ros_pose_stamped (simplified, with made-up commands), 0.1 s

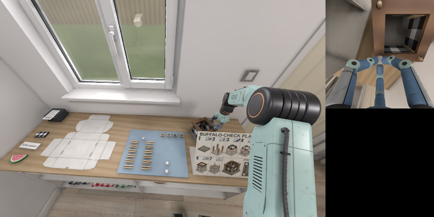R 560 -142 154, 1 0 -100, 100 -8 1, 10, tips 0 -12 145, 11 7 145, -12 7 145. Base. Camera 54 215 790, 73 5 -69, 6 -100 0
pose: {position: {x: 0.5596, y: -0.1420, z: 0.1542}, orientation: {x: 0.735, y: 0.678, z: 0.003, w: 0.003}}
gripper: {position: 0.0100}
thumb: {thumb_x: 0.0000, thumb_y: -0.0119, thumb_z: 0.1446}
index: {index_x: 0.0110, index_y: 0.0069, index_z: 0.1448}
middle: {middle_x: -0.0120, middle_y: 0.0075, middle_z: 0.1455}
base: {forward: 0.0000, left: 0.0000, turn_left: 0.000}

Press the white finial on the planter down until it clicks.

pose: {position: {x: 0.5596, y: -0.1421, z: 0.1522}, orientation: {x: 0.735, y: 0.678, z: 0.003, w: 0.003}}
gripper: {position: 0.0260}
thumb: {thumb_x: 0.0000, thumb_y: -0.0216, thumb_z: 0.1456}
index: {index_x: 0.0191, index_y: 0.0115, index_z: 0.1458}
middle: {middle_x: -0.0196, middle_y: 0.0115, middle_z: 0.1460}
base: {forward: -0.0001, left: 0.0002, turn_left: 0.000}
